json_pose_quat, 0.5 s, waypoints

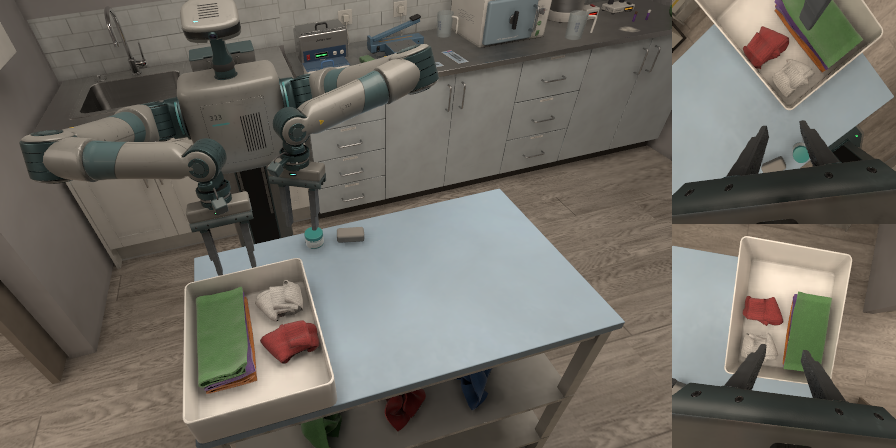R 637 -67 1063, 17 0 -99, 0 -100 0, 65. L 528 109 1049, 10 -6 -99, -53 -85 0, 58. Base. Camera 1361 31 1761, -74 15 -66, 26 96 -7
{"right": {"position": [0.637, -0.067, 1.063], "rotation": [0.000, 0.996, 0.000, 0.086], "gripper": 0.065}, "left": {"position": [0.528, 0.109, 1.049], "rotation": [0.014, 0.960, -0.273, 0.054], "gripper": 0.058}, "base": [0.000, 0.000, 0.000]}

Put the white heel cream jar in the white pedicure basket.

{"right": {"position": [0.554, -0.026, 1.053], "rotation": [-0.001, 0.996, 0.000, 0.094], "gripper": 0.073}, "left": {"position": [0.506, 0.193, 1.042], "rotation": [0.032, 0.892, -0.446, 0.069], "gripper": 0.061}}
